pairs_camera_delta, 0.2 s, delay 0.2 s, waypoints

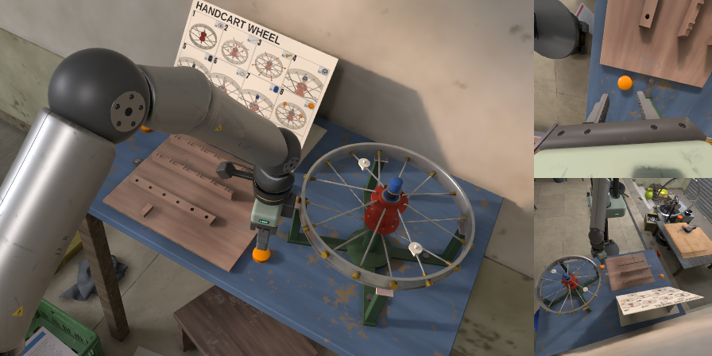R -3 104 1020, -9 66 75, 20 -72 66, 50. Camera 916, 9 -66 -75

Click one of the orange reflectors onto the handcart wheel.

position x=-6 y=+19 z=+30 rotation rx=-0.3 ry=+1.2 rz=+1.6
